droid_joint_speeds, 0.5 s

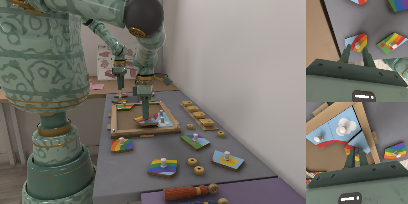R joints 82 28 -114 110 90 -80 123, 361 -109 61, -1 -1 -100, -21 -98 1, 14. L joints 83 83 -123 122 79 -63 47, 281 395 57, 0 -1 -100, -31 -95 1, 36. Torso joints 372. Base. Camera 266 -912 357, 15 95 -29, 99 -16 -1

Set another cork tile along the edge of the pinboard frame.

[-0.05, 0.01, 0.00, 0.01, -0.11, 0.05, 0.04, 1.00, -0.07, -0.06, -0.02, -0.05, -0.09, 0.09, 0.03, 0.68, 0.000, 0.000, 0.000, 0.000]
